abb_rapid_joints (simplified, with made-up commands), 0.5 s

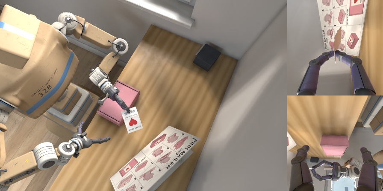R joints 113 41 -99 104 -52 29 -12, 416 -116 128, 2 62 -79, -100 3 0, 126, tips 0 -79 144, 0 78 145. L joints 65 19 -97 119 72 -61 15, 519 42 173, 94 -34 -5, -4 4 -100, 0, tips 0 6 145, 0 -7 146. Torso joints 417. Base. Camera 718 -185 1152, -16 32 -93, 89 46 1
T_ROB_R: MoveAbsJ [112.9,41.5,-98.9,103.8,-52.1,28.8,-12.1], v10, fine, tool0;
T_ROB_R: g_MoveTo 126.1;
T_ROB_R: Set_thumb [0.0,-78.5,143.7];
T_ROB_R: Set_index [0.0,78.1,144.8];
T_ROB_L: MoveAbsJ [65.2,19.4,-96.5,119.1,71.9,-61.2,14.9], v10, fine, tool0;
T_ROB_L: g_MoveTo 0.0;
T_ROB_L: Set_thumb [0.0,5.8,145.3];
T_ROB_L: Set_index [0.0,-6.9,145.8];
Set_torso [416.7];
Set_base [0.0,0.0,0.0];

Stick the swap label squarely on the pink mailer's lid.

T_ROB_R: MoveAbsJ [112.9,41.6,-98.8,104.0,-52.1,28.7,-12.0], v10, fine, tool0;
T_ROB_R: Set_thumb [0.0,-78.1,144.3];
T_ROB_R: Set_index [0.0,78.7,144.6];
T_ROB_L: MoveAbsJ [65.1,19.3,-96.5,119.3,72.3,-61.1,14.4], v10, fine, tool0;
T_ROB_L: Set_thumb [0.0,-0.1,142.4];
T_ROB_L: Set_index [0.0,1.1,142.0];
Set_base [-5.0,-10.4,1.5];
